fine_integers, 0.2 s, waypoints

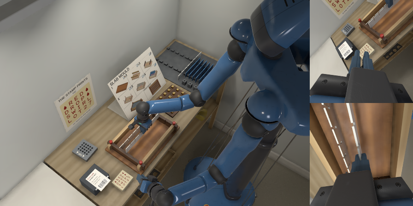R 547 -74 99, 0 0 -100, -82 57 0, 3. L 542 290 251, 49 -66 -57, -82 -14 -55, 10. Base. Camera 484 873 1580, 0 -62 -79, -100 -2 2
54709,-7443,9885,14491,-27847,13,337,54175,29038,25090,18179,-19947,14105,1009,0,0,0

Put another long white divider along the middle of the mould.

54709,-7443,9285,14484,-27854,32,0,54091,29013,25104,18180,-19952,14102,1009,-21,-28,-4
